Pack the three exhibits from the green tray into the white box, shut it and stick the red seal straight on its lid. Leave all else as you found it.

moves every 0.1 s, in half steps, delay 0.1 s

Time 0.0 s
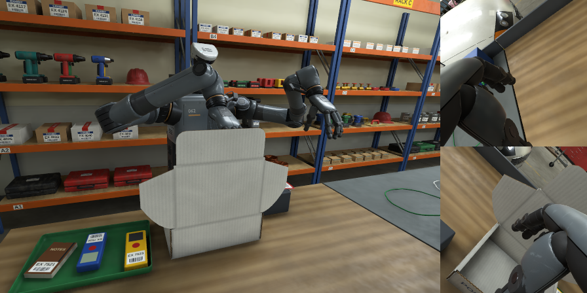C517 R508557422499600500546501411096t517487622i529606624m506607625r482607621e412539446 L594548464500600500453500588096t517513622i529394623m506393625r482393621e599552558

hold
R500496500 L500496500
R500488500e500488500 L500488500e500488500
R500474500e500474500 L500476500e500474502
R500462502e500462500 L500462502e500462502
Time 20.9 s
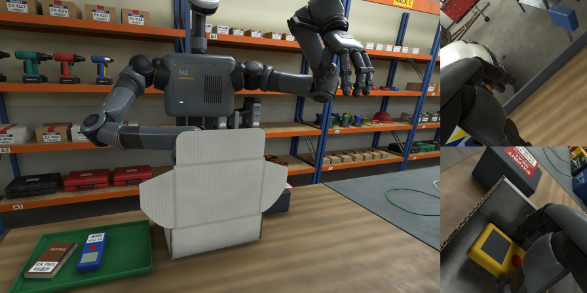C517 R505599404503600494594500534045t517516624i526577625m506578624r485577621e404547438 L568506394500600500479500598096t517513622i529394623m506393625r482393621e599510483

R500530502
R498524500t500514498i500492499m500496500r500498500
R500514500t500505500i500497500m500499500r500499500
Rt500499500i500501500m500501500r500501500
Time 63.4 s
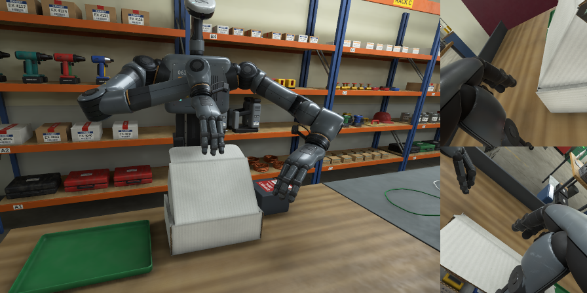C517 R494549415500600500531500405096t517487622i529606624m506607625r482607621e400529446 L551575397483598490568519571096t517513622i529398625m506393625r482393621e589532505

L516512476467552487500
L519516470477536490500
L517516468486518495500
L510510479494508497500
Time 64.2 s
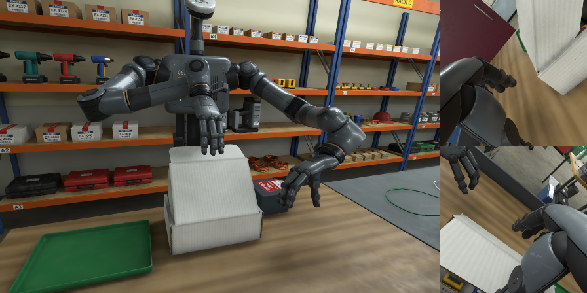C517 R494549415500600500531500405096t517487622i529606624m506607625r482607621e400529446 L556579388486595473592523533096t517513622i529398625m506393625r482393621e582534494

L479506494
L455512486
L436518480
L424522476
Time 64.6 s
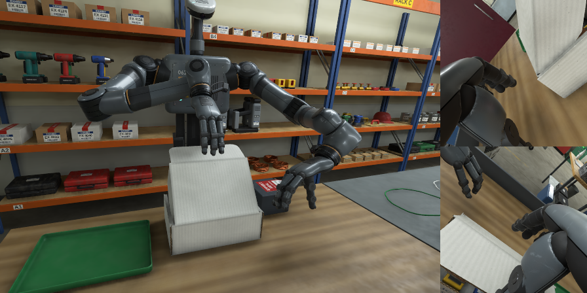C517 R495549415500600500531500405096t517487622i529606624m506607625r482607621e400529446 L551580387486595473591523533096t517513622i529398625m506393625r482393621e580535493

L420524474
L418524474500502500500
L418526476e461506468
R500502500 L418524476e461504468
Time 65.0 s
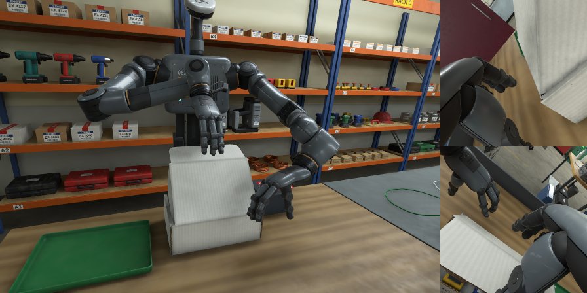C517 R494549415500600500531500405096t517487622i529606624m506607625r482607621e400529446 L534586381486595473592523533096t517513622i529398625m506393625r482393621e572538487

R494514503504500500500e492498503 L420524476
R489526505506502501500 L428522479
R492526499504502500500 L447520491
R497522492 L468514503
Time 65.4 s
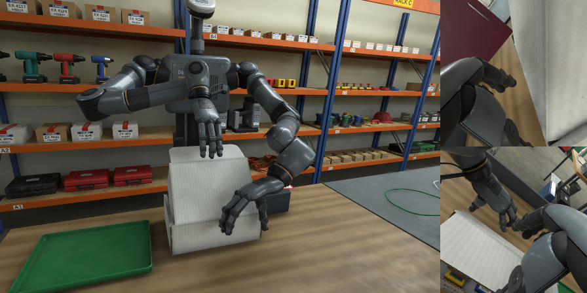C517 R493552416500600502530502405096t517487622i529606624m506607625r482607621e399529447 L517591376486595474592523533096t517513622i529398625m506393625r482393621e563538480

R503516488502500502500 L484510515
R505514486 L494506518
R505518492498500500500 L499504512
R500528498496500498500
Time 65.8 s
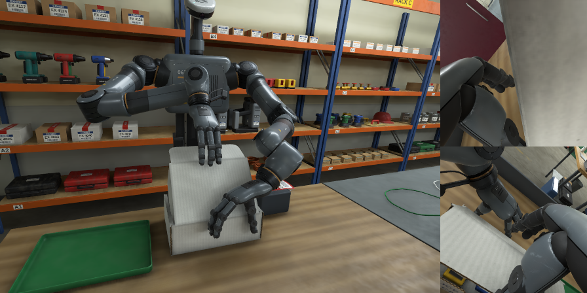C517 R493556413499600504530504405096t516486622i529606624m506607625r482607621e399530447 L512593378486595473592523532096t517513622i529398625m506393625r482393621e562541481

R498536500488500495500t501502501
R498538498480500494500
R500540496475500493500 Li501494498
R503540490473500491500t501504502
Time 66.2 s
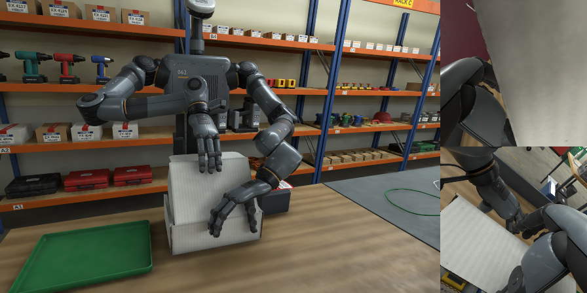C517 R493562413502600496530495405096t517484621i529606624m506607625r482607621e396533450 L512594378486595473592523533096t517513622i529398625m506393625r482393621e563541481

R506542482477500494500t501505502 Li501493498
R506542477484500496500
R509538471488500497500t500505502 L500500500
R509532467488500495500e504508502
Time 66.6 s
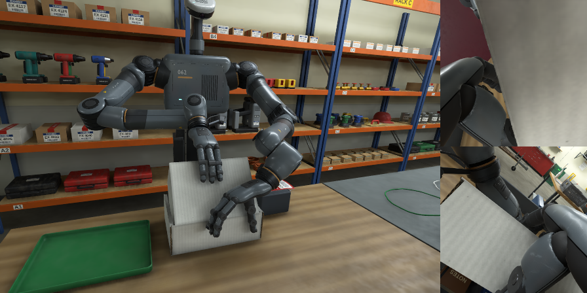C517 R495571410506598480530479407096t517486622i529606624m506607625r482607621e394538453 L512594378486595473592523532096t517513622i529393623m506393625r482393621e562541481

R509520471480500494500e502508504
R504508480475502491500e497512510 Li500499499
R497494508482500494500
R489480533t500502501
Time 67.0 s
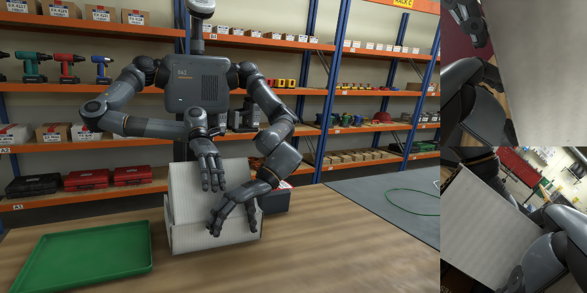C517 R497575404510594468528466410096t517488622i529606624m506607625r482607621e395540455 L512594378486595473592523533096t517513622i529393623m506393625r482393621e563541481

R485460549500500500500 Lt501500500i500498499
R483444553t500505502i500498501m500497500r500497500
R485434547t499500500i499492501m500492500r501492500e486484495 Li500496499
R488432537502500500500i499489501m500488500r501489500e495480489
